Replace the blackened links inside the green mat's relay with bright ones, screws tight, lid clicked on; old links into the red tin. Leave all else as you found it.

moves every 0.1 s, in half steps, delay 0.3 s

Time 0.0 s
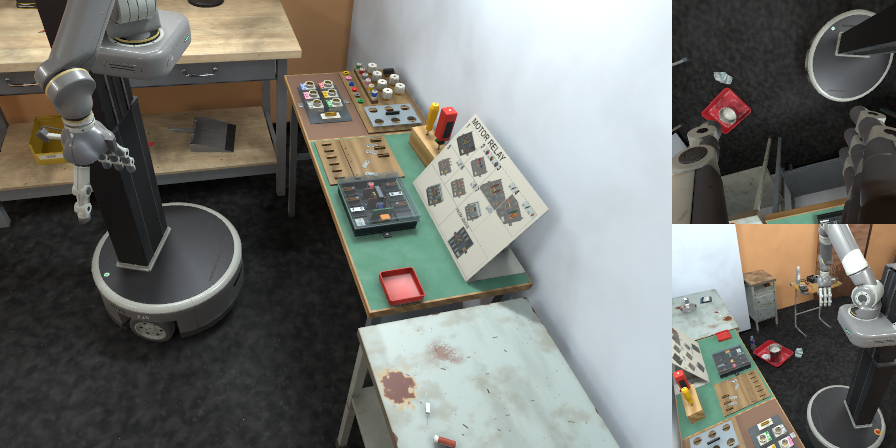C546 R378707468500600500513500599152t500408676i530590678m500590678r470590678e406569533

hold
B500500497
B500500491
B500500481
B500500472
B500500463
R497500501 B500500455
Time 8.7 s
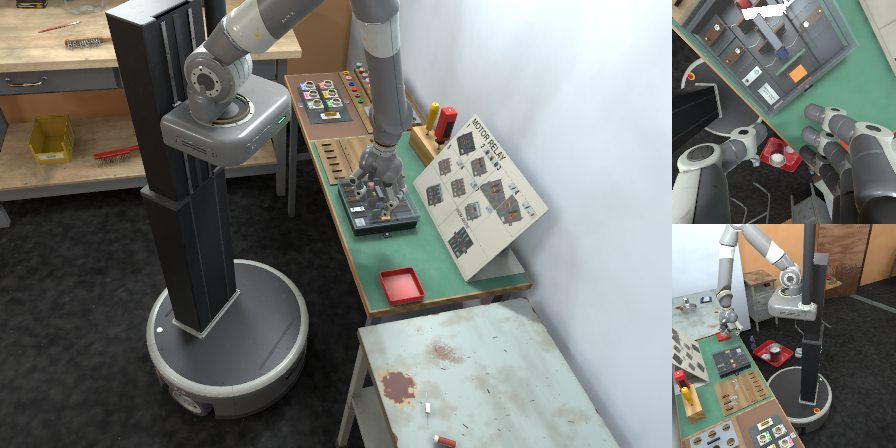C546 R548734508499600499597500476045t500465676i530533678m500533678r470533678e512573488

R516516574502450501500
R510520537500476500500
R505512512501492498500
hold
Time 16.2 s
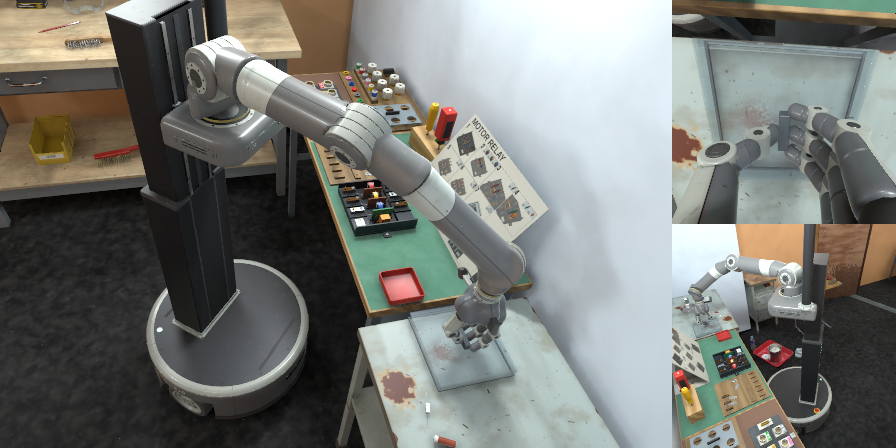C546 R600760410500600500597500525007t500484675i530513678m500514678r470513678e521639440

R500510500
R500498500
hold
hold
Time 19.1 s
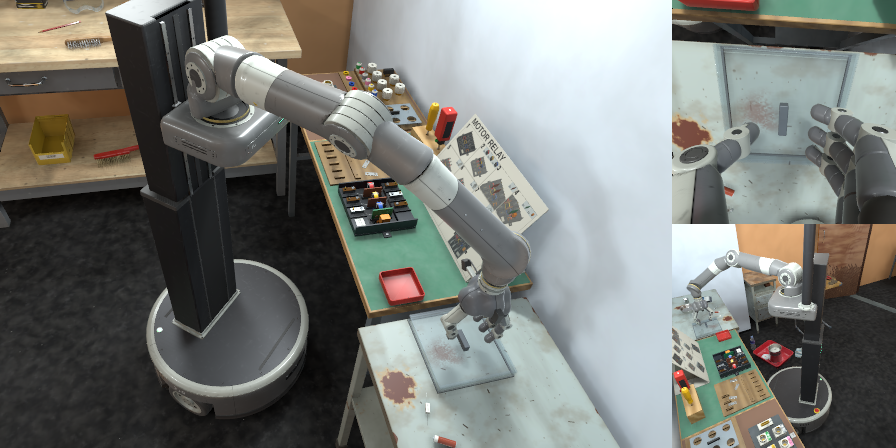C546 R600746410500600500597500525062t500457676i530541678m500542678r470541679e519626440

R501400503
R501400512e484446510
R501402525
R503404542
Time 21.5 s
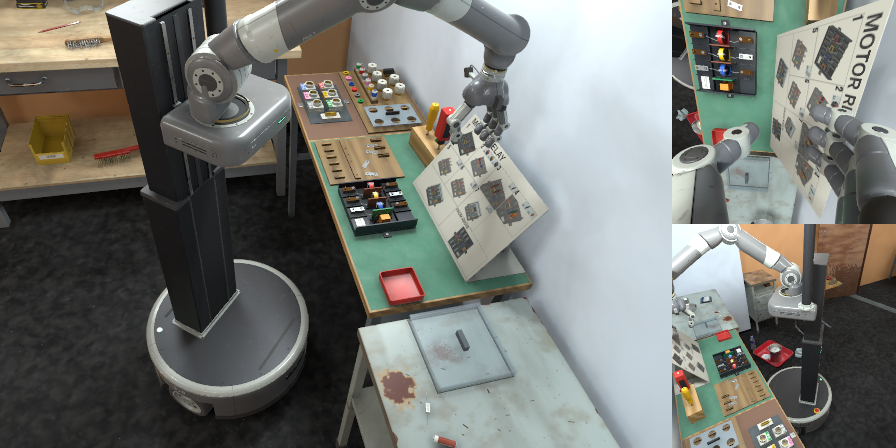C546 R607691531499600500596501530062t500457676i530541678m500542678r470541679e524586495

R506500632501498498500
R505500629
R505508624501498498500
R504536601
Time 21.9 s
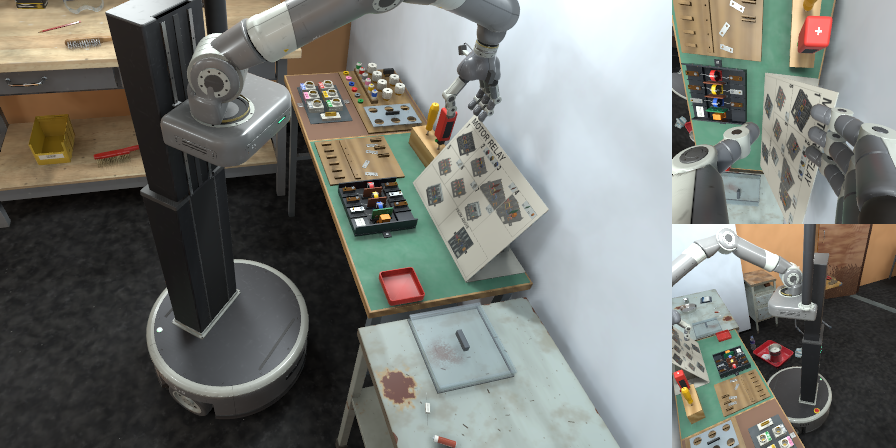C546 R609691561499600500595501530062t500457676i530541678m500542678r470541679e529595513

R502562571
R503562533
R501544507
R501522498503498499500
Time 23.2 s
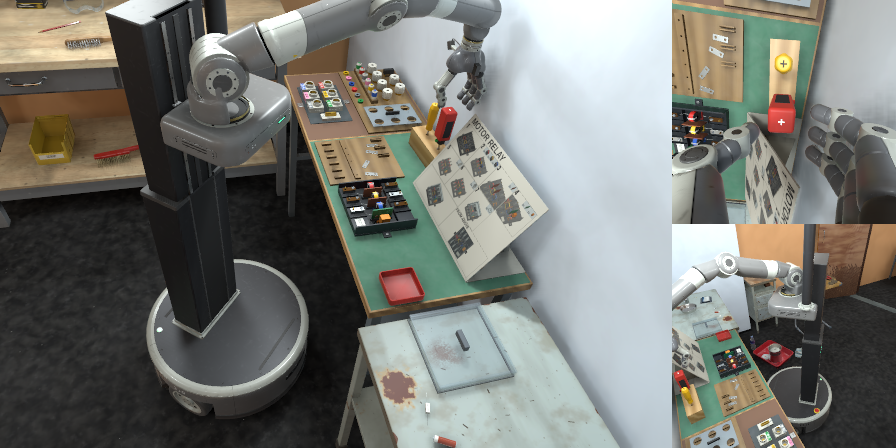C546 R610705588499600501595501532062t500457676i530541678m500542678r470541679e533612531

hold
Rt500501500m500503500r500499500
Rm500507500
hold
hold
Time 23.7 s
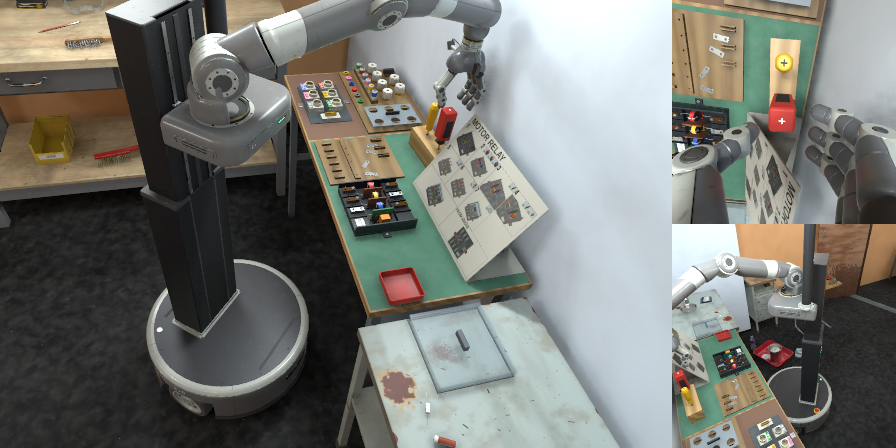C546 R610705588499600501595501532063t500457676i530541678m500543678r470541679e533611531

hold
hold
hold
hold
hold
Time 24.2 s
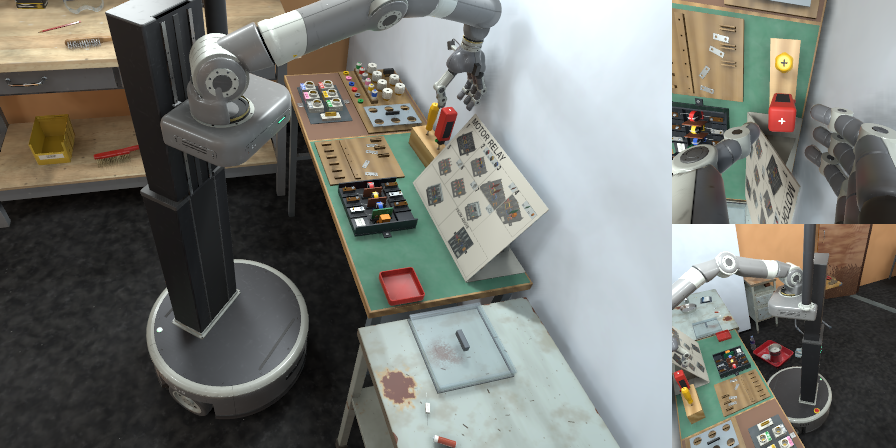C546 R610705588499600501595501532068t500457676i530541678m500548678r470541679e533611531

hold
R491528500498500499500
R485560499e506514492
R489584499e512532495
R498596499501502498500e514546503
R499602502e514556503
R500594500
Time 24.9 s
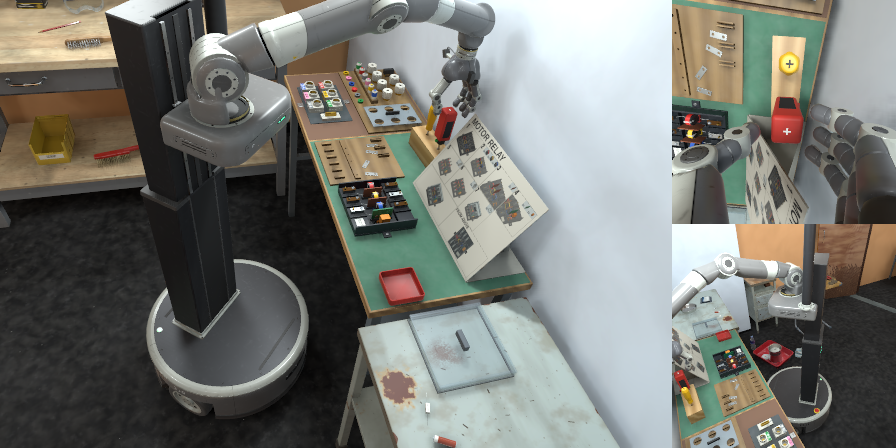C546 R608719588500600500595501532068t500457676i530541678m500548678r470541679e535615530

R499572497
R499548497
R500522500
hold
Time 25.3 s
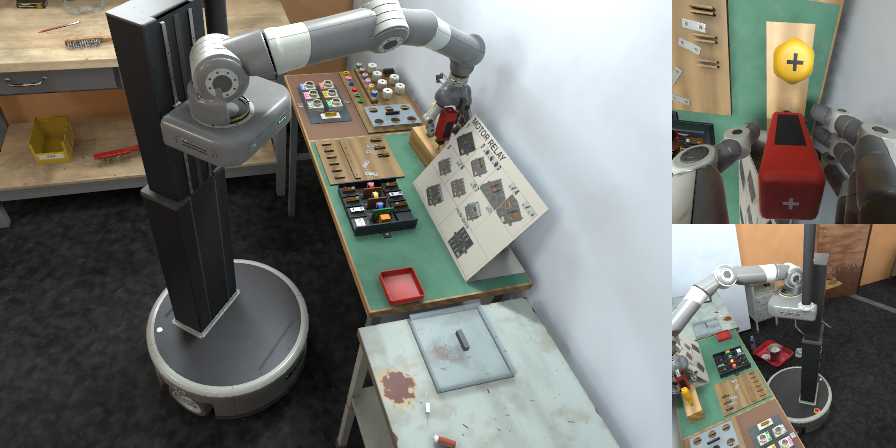C546 R608737588500600500595501531068t500457676i530541678m500548678r470541679e537627532

hold
hold
Rm500484500
hold
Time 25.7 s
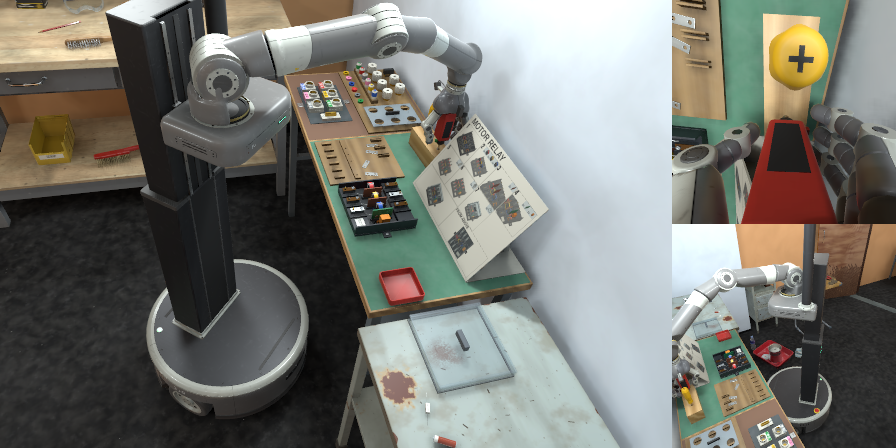C546 R608739588500600500595500531068t500457676i530541678m500548678r470541679e537629532

hold
Rm500487499
Rm500483497
Rm500479496
R498500499m500488497
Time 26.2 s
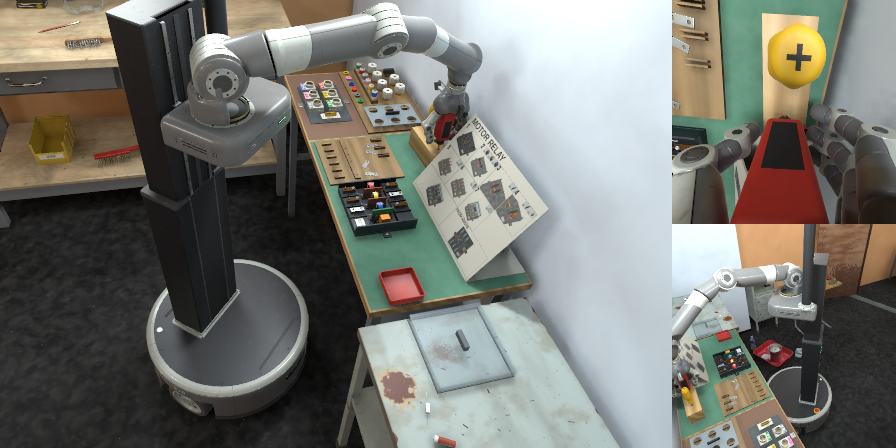C546 R608739588500600500595500531058t500457676i530541678m500538679r470541679e537629532

Rm500493498
Rt500501499m500498498
Rm500502498
Rm500505499
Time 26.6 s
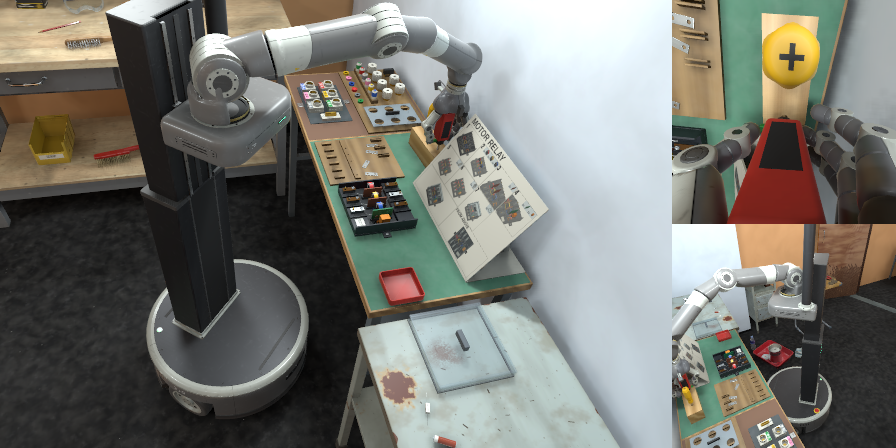C546 R608739588500600500595500531048t500457676i530541678m500528678r470541679e537629532

Rt500501499m500507500
Rm500507501
Rt500498500i500502500m500510501r500502499
Rt500497501m500506501
Ri500501500r500502500
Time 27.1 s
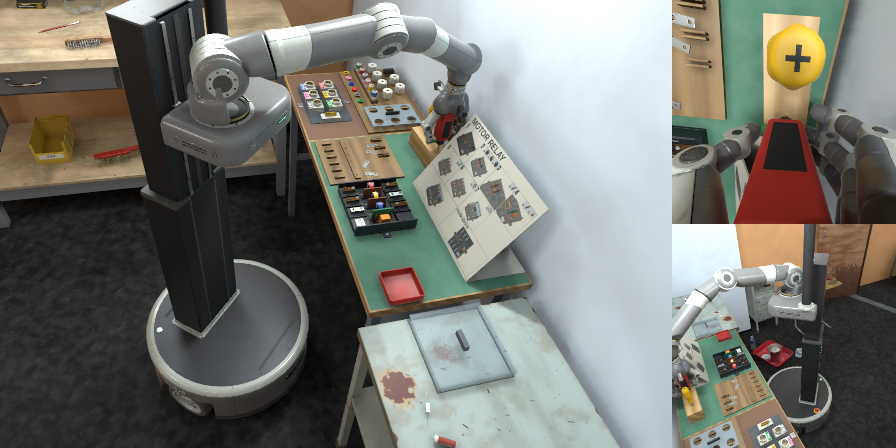C546 R608740588500600500595500531054t500458675i530541678m500535677r470541679e537629532

hold
Rm500499500
hold
hold
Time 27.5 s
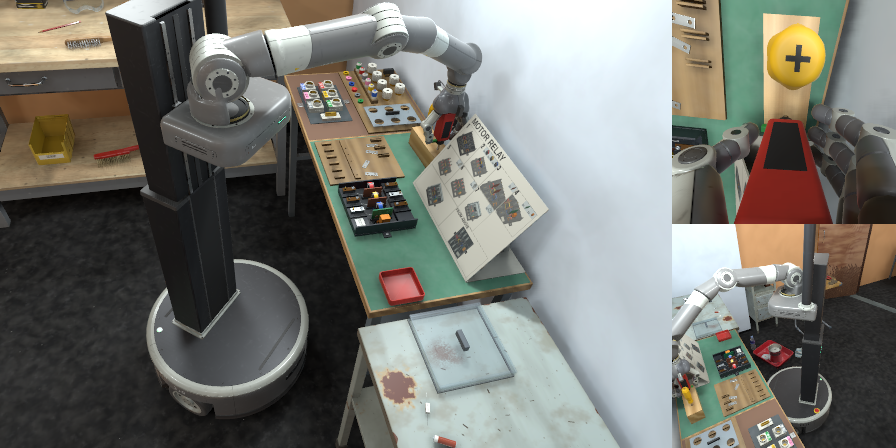C546 R608740588500600500595500531062t500455676i530542678m500541678r470543678e537629532

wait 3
R498480499
R496460500
R494446499
R493446496
R496456498
R496472500
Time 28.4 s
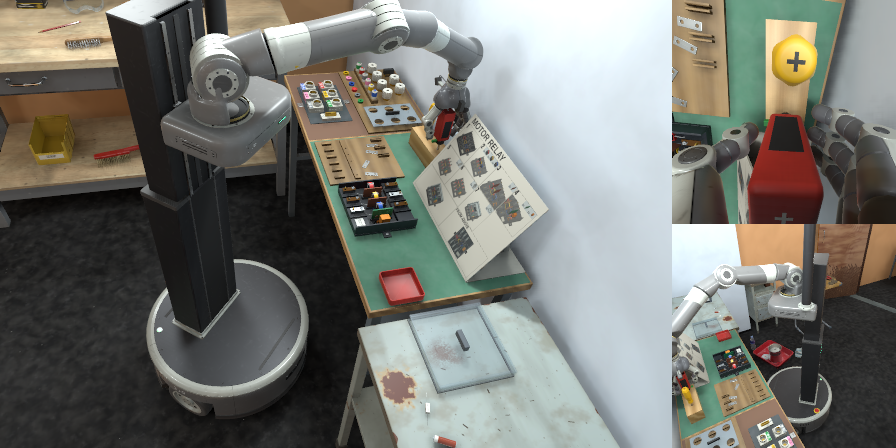C546 R607732588501600500595500532062t500455676i530542678m500540678r470543678e537623531

R497488501
R500496500
hold
hold
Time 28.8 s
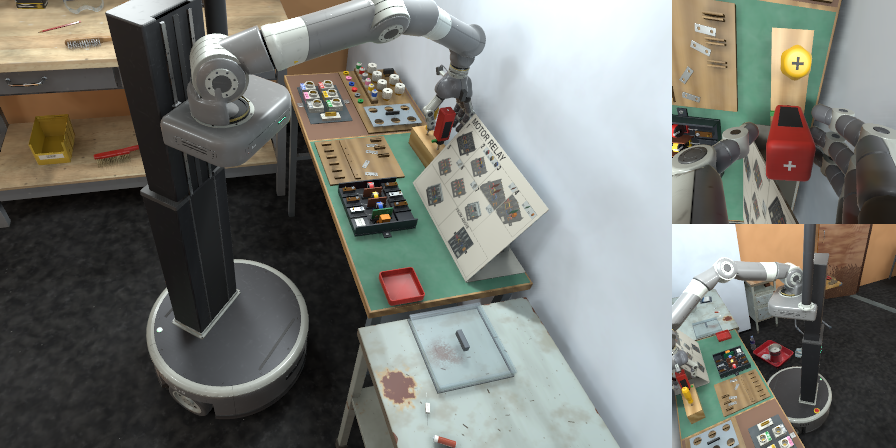C546 R606725588500600500595500531062t500455676i530542678m500540678r470543678e536618530

Rt500512500i500488500m500488500r500490500
Rt500526500i500487502m500485501r500486502
Rt500526500i500487502m500485501r500486502
Rt500526498i500486500m500485500r500486500
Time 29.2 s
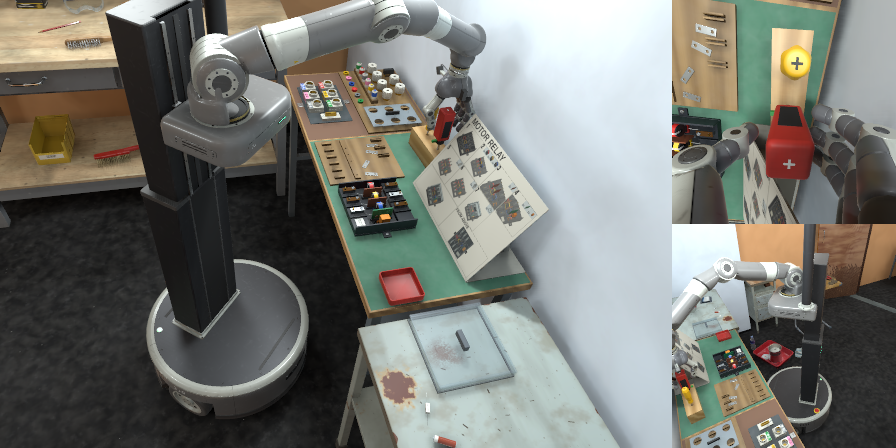C546 R606725588500600500595500531053t500460676i530537678m500536678r470539678e536618530

Rt500527495i500483498m500483498r500483498
Rt500530492i500482497m500481497
Rt500529491i500482497m500479496
Rt500525492i500489498m500475495
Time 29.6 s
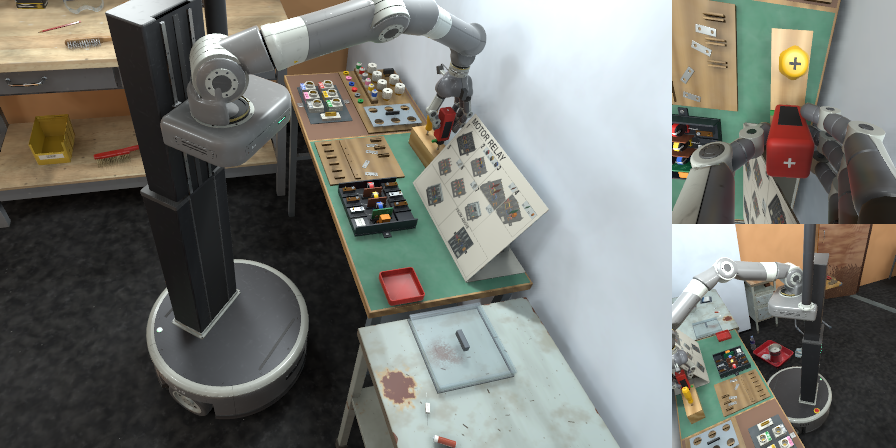C546 R606725588501600500595499531036t500476678i530528680m500535681r470524679e536618530

Ri499494499m500472494
Ri499496499
hold
hold
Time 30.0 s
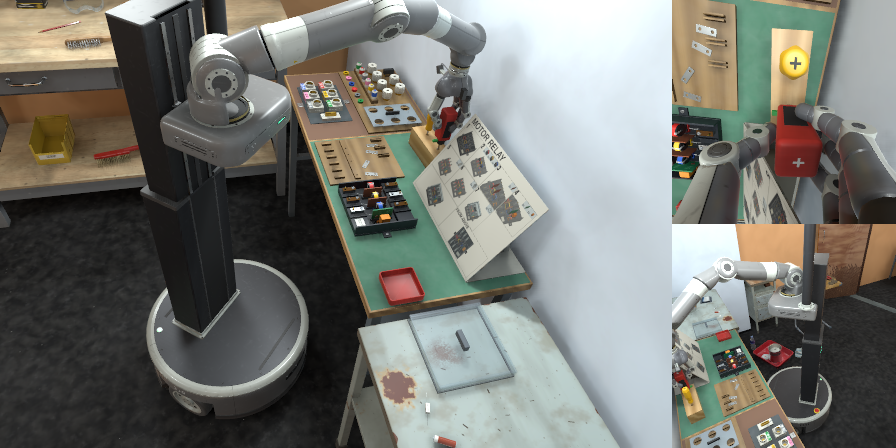C546 R606725588501600500595499531035t500481679i530523681m500540682r470515678e536618530

hold
hold
hold
hold
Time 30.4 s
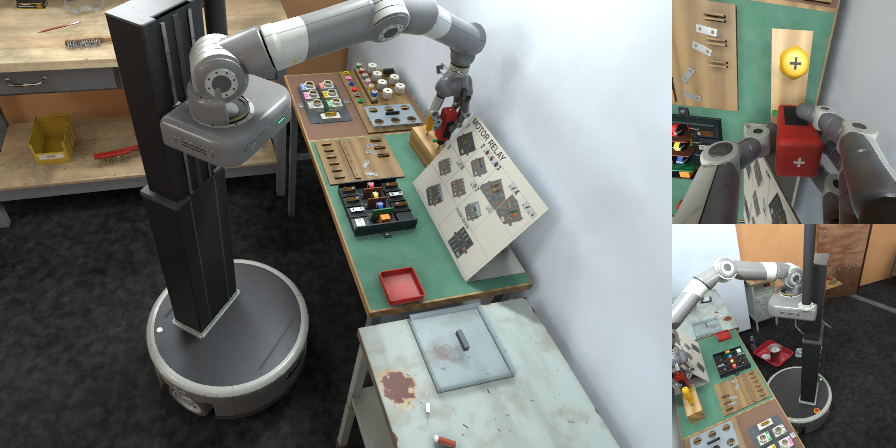C546 R606725588500600500595500531035t500481679i530523681m500540682r470515678e536618530

hold
hold
hold
hold
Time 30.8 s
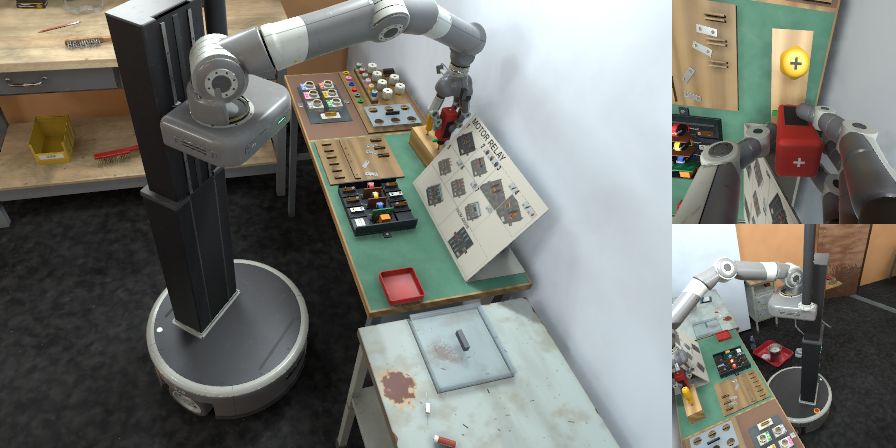C546 R606725588500600500595500531035t500481679i530523681m500540683r470515678e536618530

hold
hold
hold
R500504500
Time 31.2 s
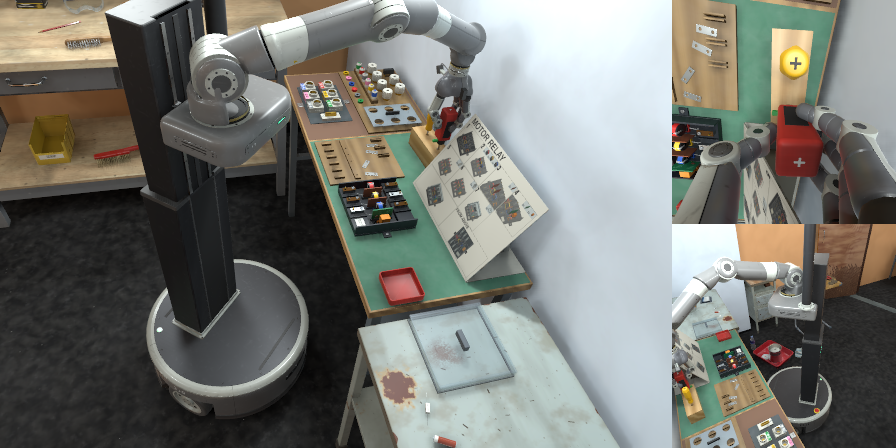C546 R606725588500600500595500531035t500481679i530523681m500540683r470515678e536618530

R500490500
R500470500
R500436500
R496410498
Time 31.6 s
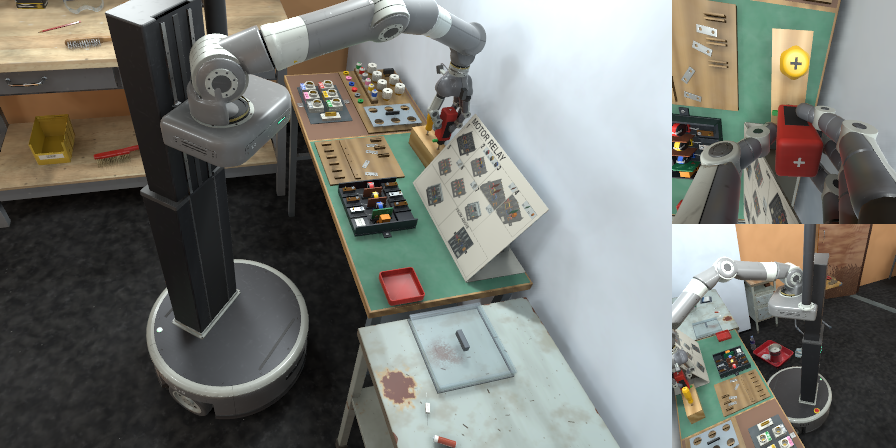C546 R606724587500600500595500531035t500481679i530523681m500540683r470515678e535617530

R482410486
R466428471
R444458451500500500500e477420441
R431484437
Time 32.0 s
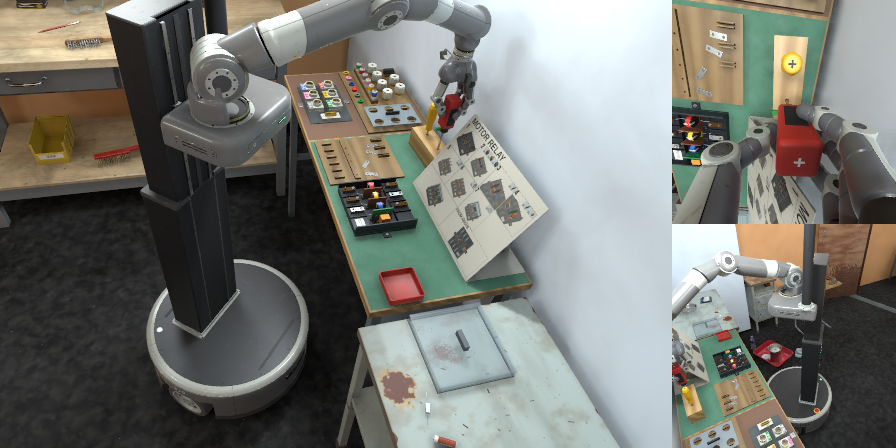C546 R604706586501600500595499532035t500482679i530524681m500540683r470515678e532606527

R423496431501500498500
R415498425
R405496417500500500500
R401496413500500500500
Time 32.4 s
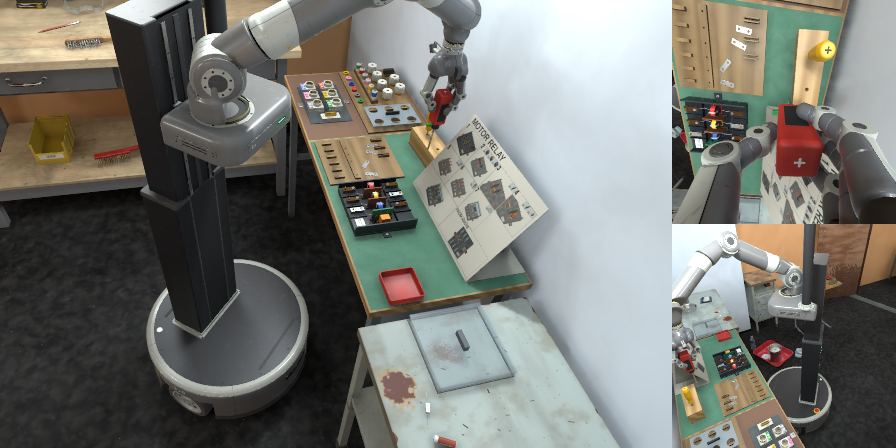C546 R588703572503600500595497532035t500482679i530524681m500540683r470515678e525588513

R403502414500500500500
R412516423500500500500e449456455
R430530439500500500500
R463538467
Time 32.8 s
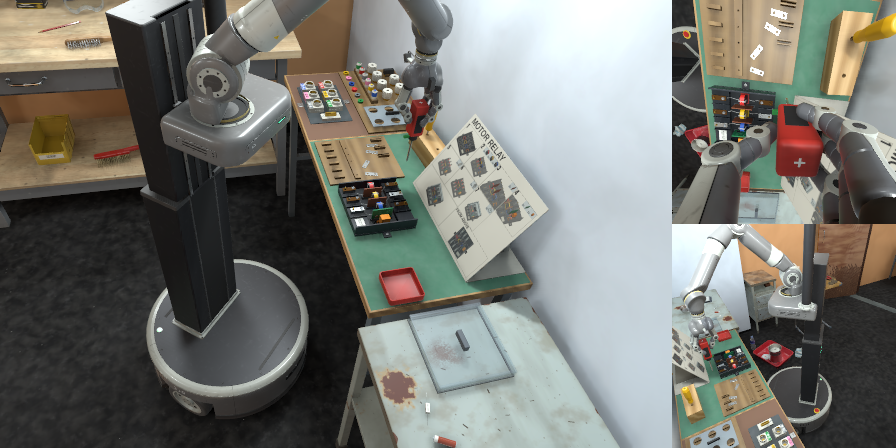C546 R569703555504600501595496532035t500482679i530524681m500540683r470515678e511572501

R491536491
R502520501
R500504500
R498496499
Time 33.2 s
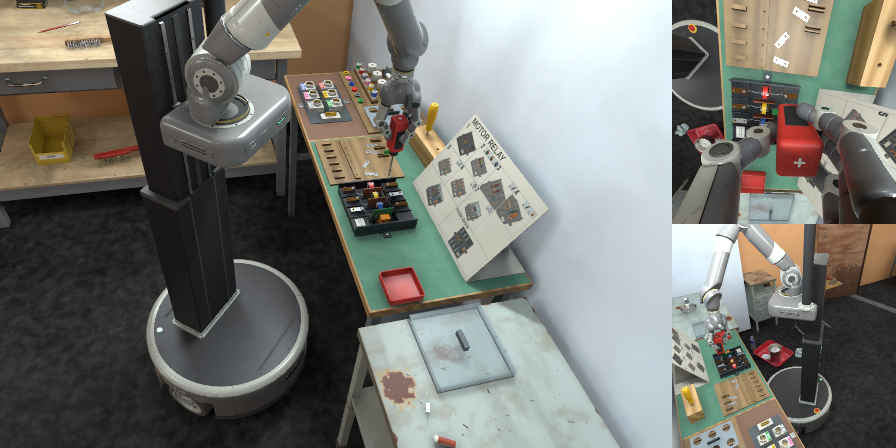C546 R560712547504600501595496532035t500482679i530524681m500540683r470515678e509570498

hold
hold
hold
R500498500
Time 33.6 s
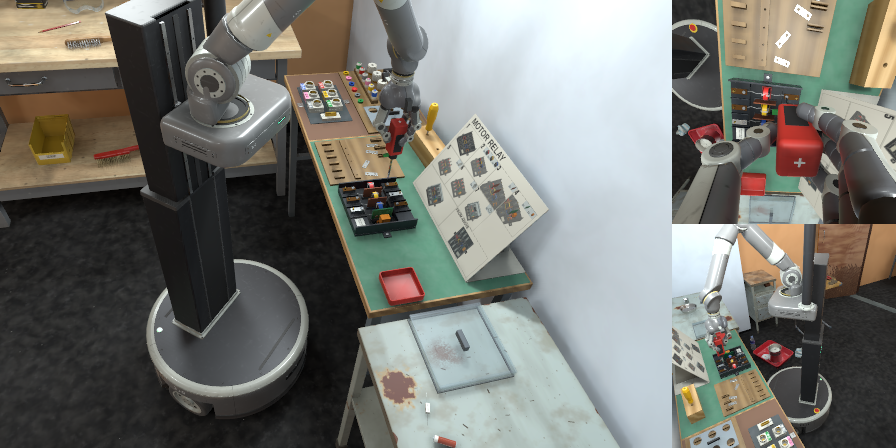C546 R559712547504600501595496532035t500482679i530524681m500540683r470515678e509570498

hold
R502498501
hold
hold
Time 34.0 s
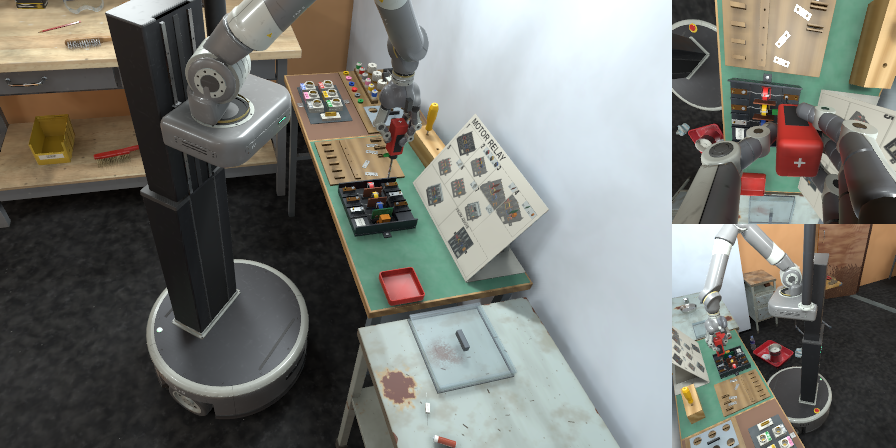C546 R560712547504600501595496532035t500482679i530524681m500540683r470515678e510571498

hold
R500504500
R503512499499500502500
R504516497
R503520499
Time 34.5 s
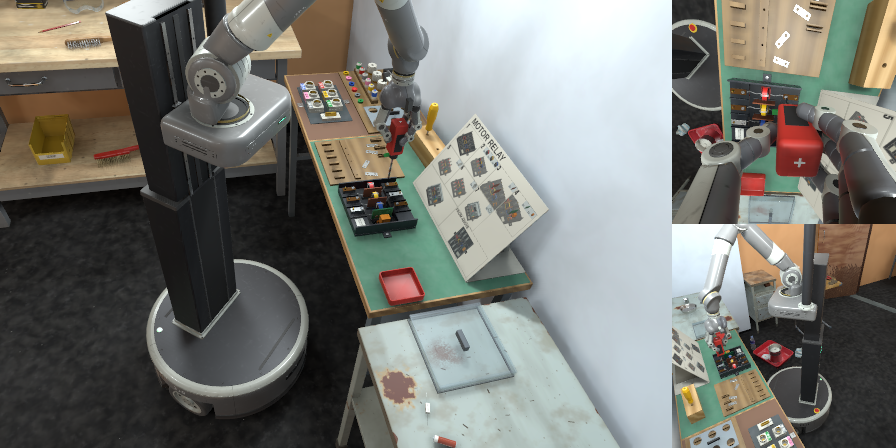C546 R560712547504600501595496532035t500482679i530524681m500540683r470515678e510571498

R500520500
R498516499
R496514498
hold
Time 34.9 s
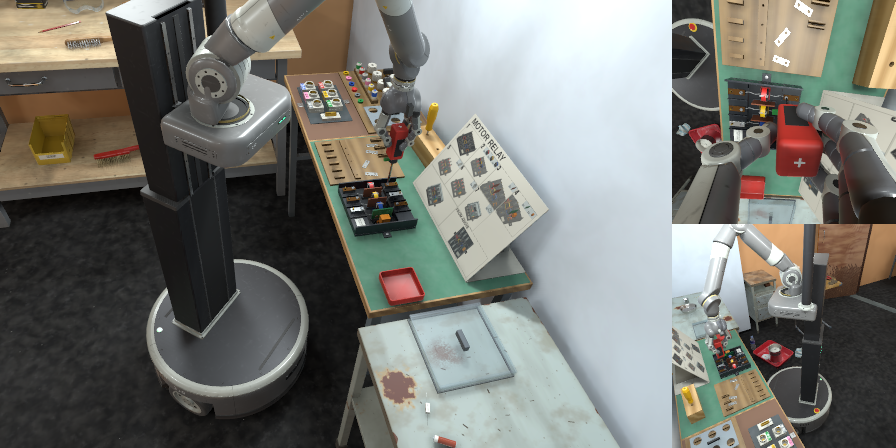C546 R561717547503600500595497532035t500482679i530524681m500540683r470515678e513574499

R498510499
hold
hold
hold
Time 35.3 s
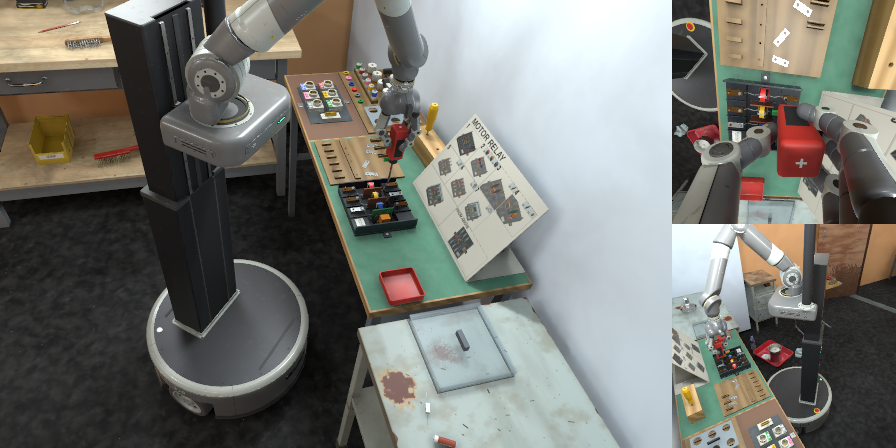C546 R561717547504600501595496532035t500482679i530524681m500541683r470515678e513573499

R499508497
hold
hold
hold
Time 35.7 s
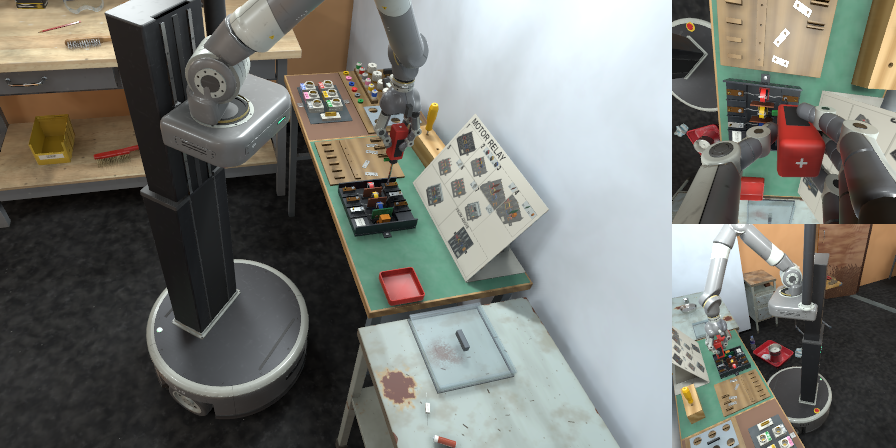C546 R561716547504600501595496532035t500482679i530524681m500541683r470515678e513573499

hold
R498510499
hold
hold
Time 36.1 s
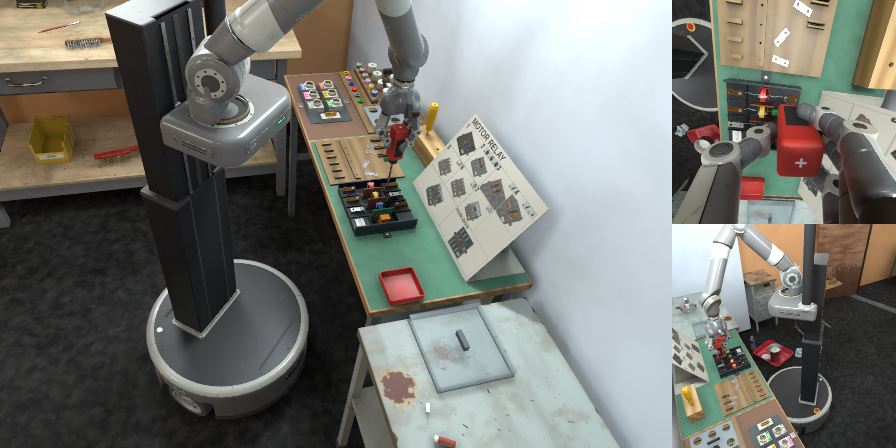C546 R561717547504600501595496532035t500482679i530524681m500541683r470515678e513574499

hold
hold
hold
R499508497
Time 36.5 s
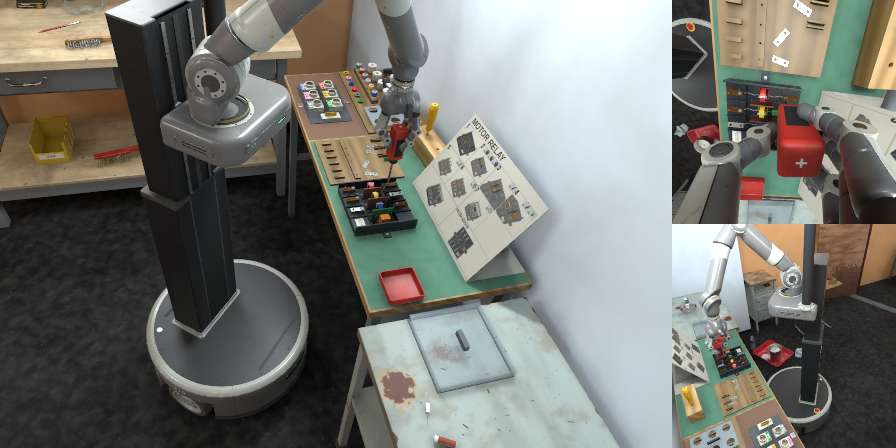C546 R561717547504600501595496532035t500482679i530524681m500541683r470515678e513573499

hold
hold
R496510498
hold
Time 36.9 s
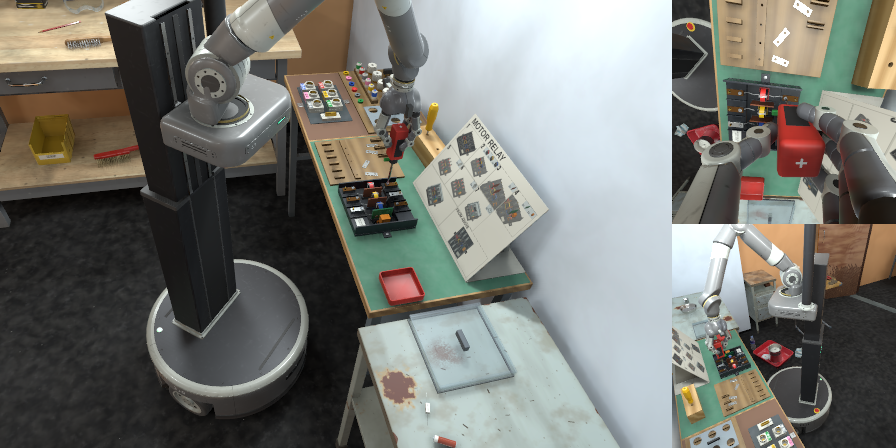C546 R561716547504600501595496532035t500482679i530524681m500541683r470515678e513573499

R498510499
R498510499
hold
hold
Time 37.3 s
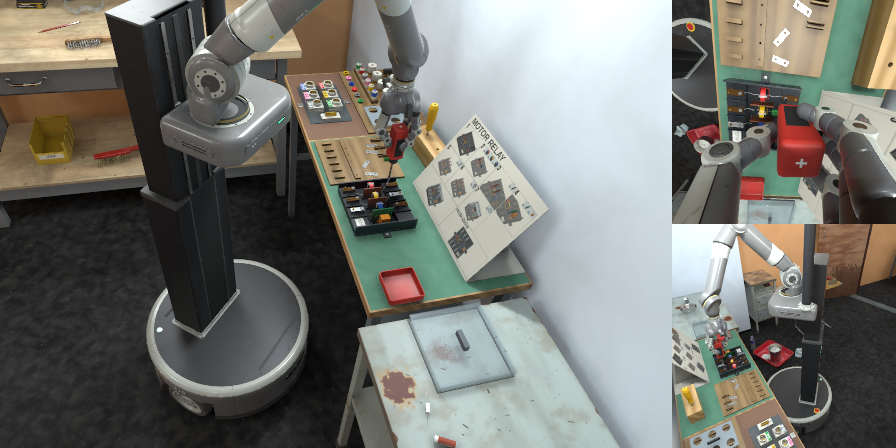C546 R561716547504600501595496532035t500482679i530524681m500541683r470515678e513573499

R498508499
hold
R499510497
hold
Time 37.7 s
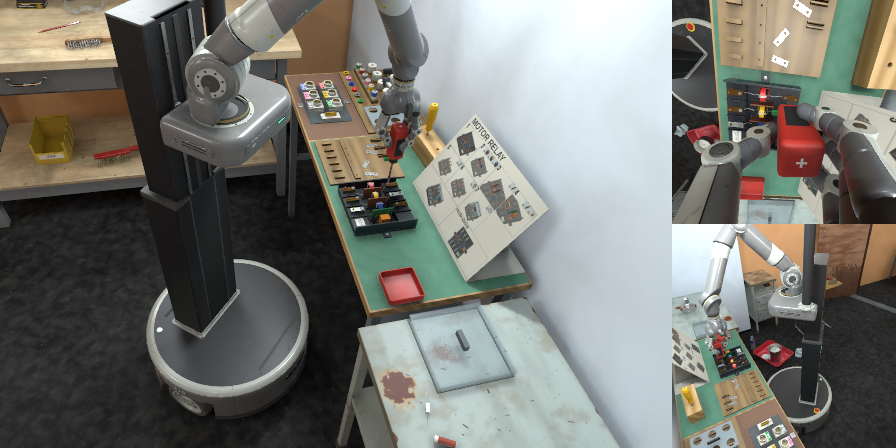C546 R561716547504600501595496532035t500482679i530524681m500541683r470515678e513573499

hold
R496510498
hold
hold
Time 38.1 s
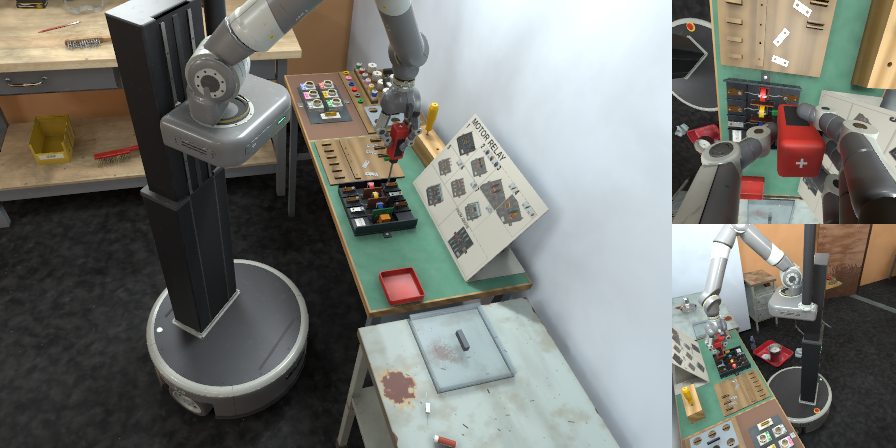C546 R561716547504600501595496532035t500482679i530524681m500541683r470515678e513573499

R498510499
hold
hold
hold
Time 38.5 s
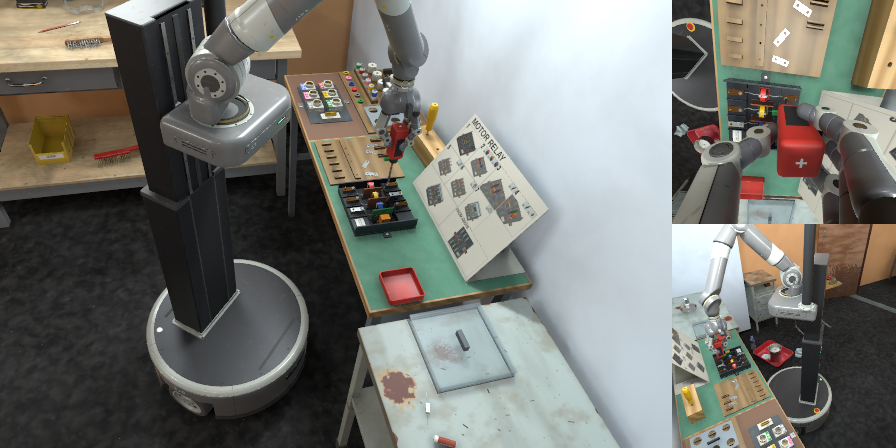C546 R561716547504600501595496532035t500482679i530524681m500541683r470515678e513573499

hold
hold
R496478498
R487450495
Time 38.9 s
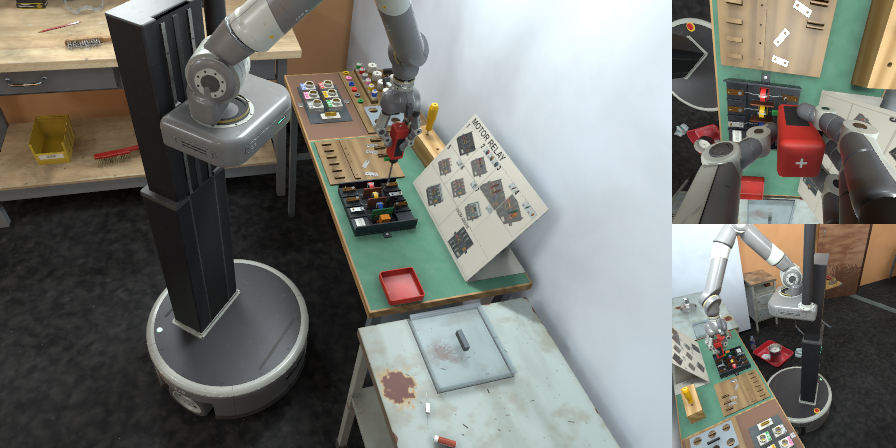C546 R561716547504600501595496532035t500482679i530524681m500541683r470515678e513573499

R445454485
R399478473501500498500
R383494469
R391504471501500498500
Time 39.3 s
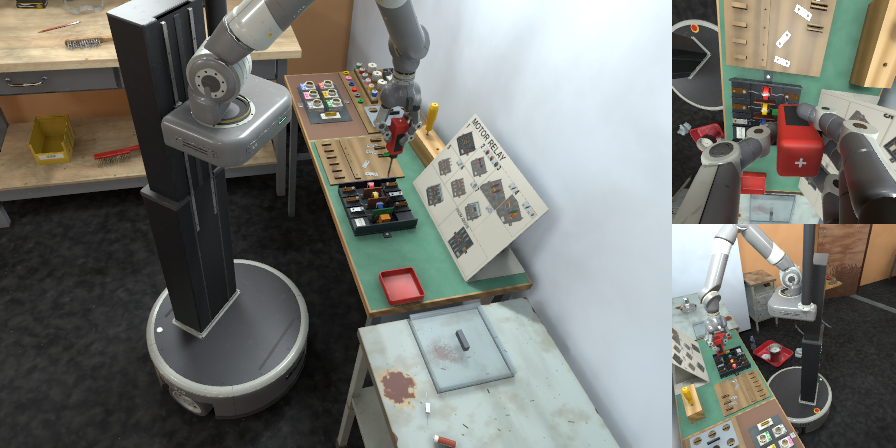C546 R555709546503600501595497532035t500482679i530524681m500541683r470515678e505567498

R429520481
R469530491
R492520498
R498506499
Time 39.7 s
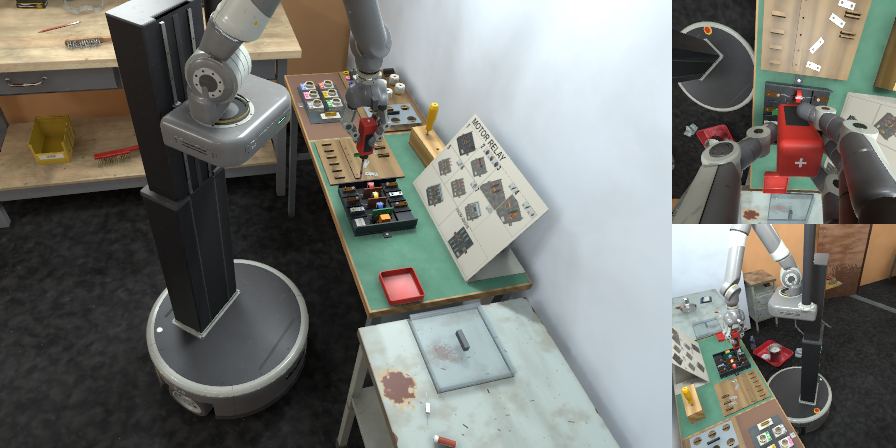C546 R533710540506600501595494532035t500482679i530524681m500541683r470515678e493559499

hold
hold
R502500501
R502506501
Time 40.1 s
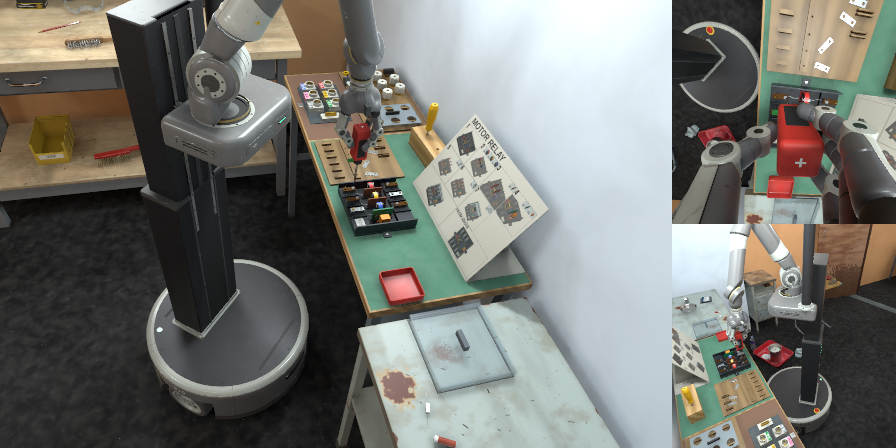C546 R532713540505600501595495532035t500482679i530524681m500541683r470515678e495560500

R500514500499500502500
R501516498
R500516500
R500512500
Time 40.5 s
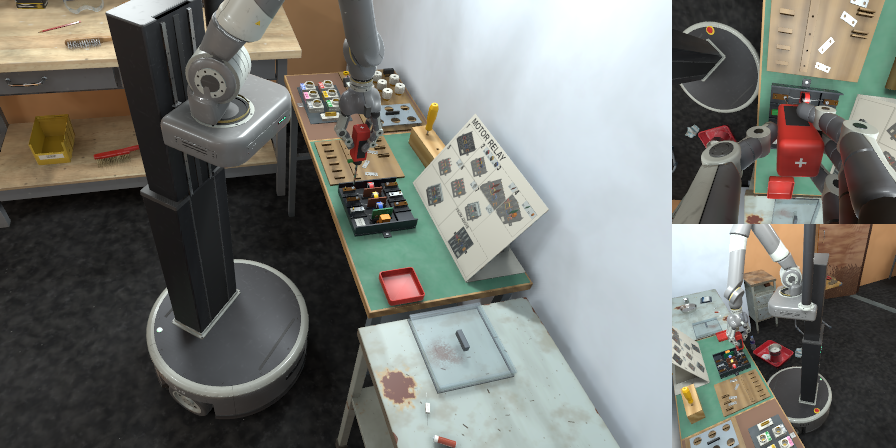C546 R532715540504600501595496532035t500482679i530524681m500541683r470515678e497561500

R498510499
hold
R501508498
R499506497
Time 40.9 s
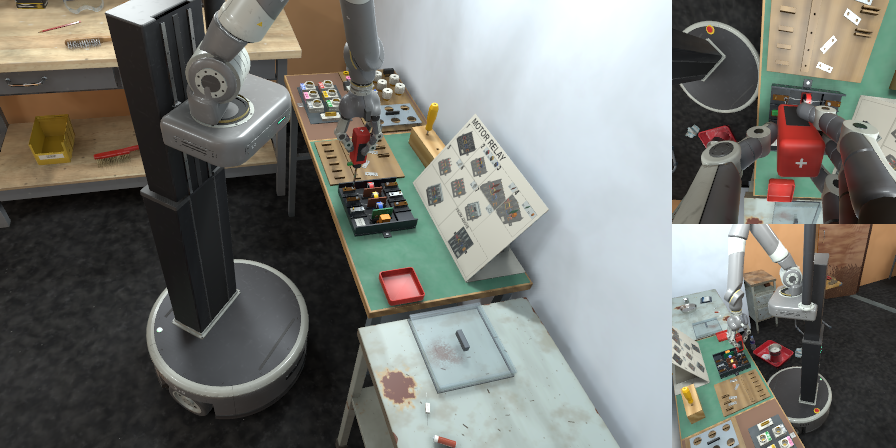C546 R532717540505600501595495532035t500482679i530524681m500541683r470515678e498562502

hold
hold
hold
hold
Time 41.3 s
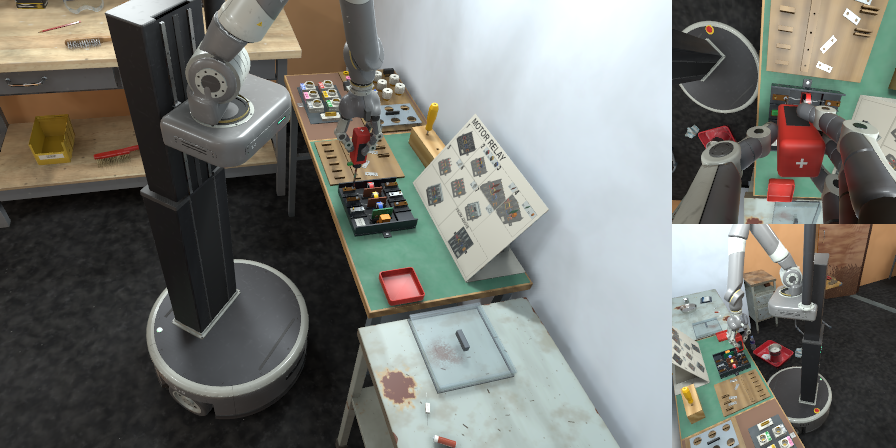C546 R532717540505600501595495532035t500482679i530524681m500541683r470515678e498562501

hold
hold
R500506500
hold
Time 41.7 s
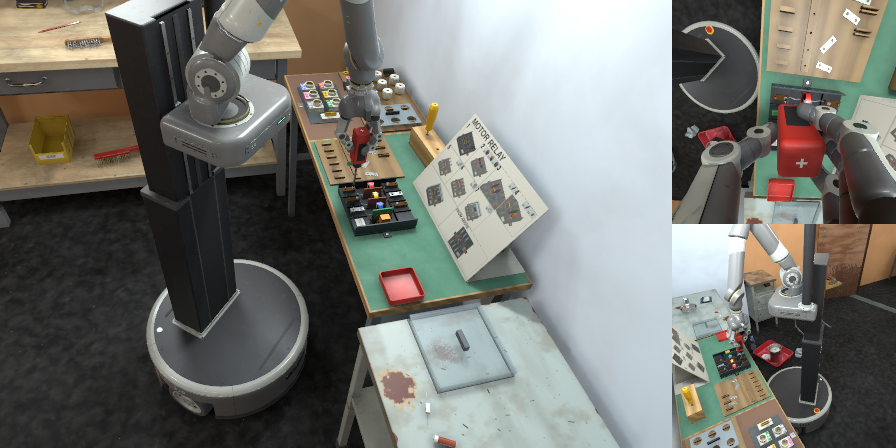C546 R532717540505600501595495532035t500482679i530524681m500541683r470515678e498562501

hold
hold
hold
hold
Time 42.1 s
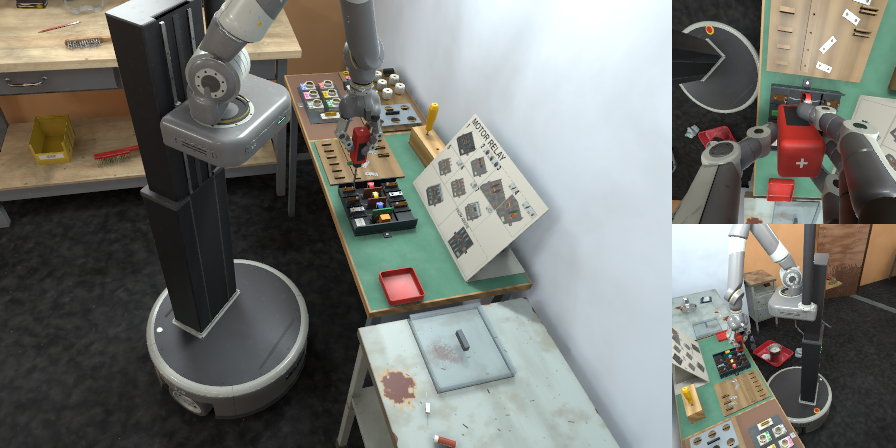C546 R532716540504600501595495532035t500482679i530524681m500541683r470515678e498562501

hold
R499508497
hold
R498508499
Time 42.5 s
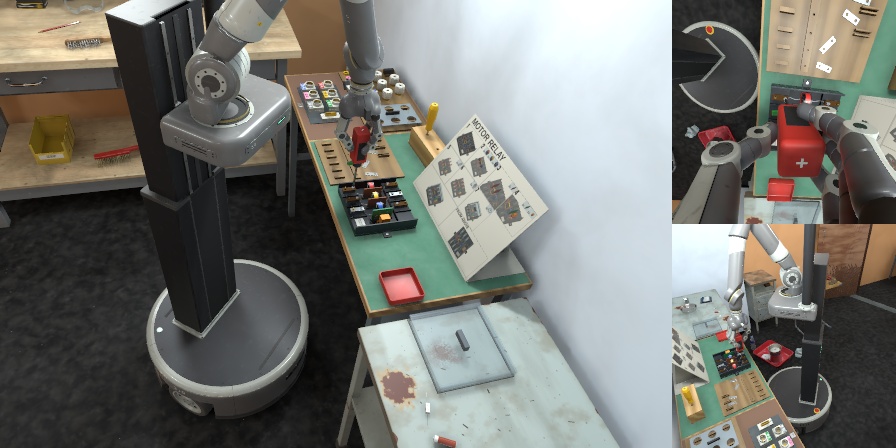C546 R532716540505600501595495532035t500482679i530524681m500541683r470515678e498562501

hold
hold
R499508497
hold
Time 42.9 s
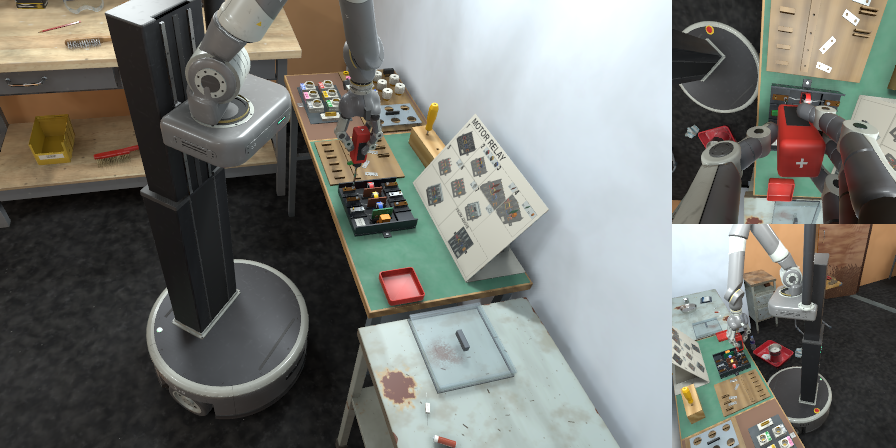C546 R532716540505600501595495532035t500482679i530524681m500541683r470515678e497561501

hold
R498508499
hold
hold
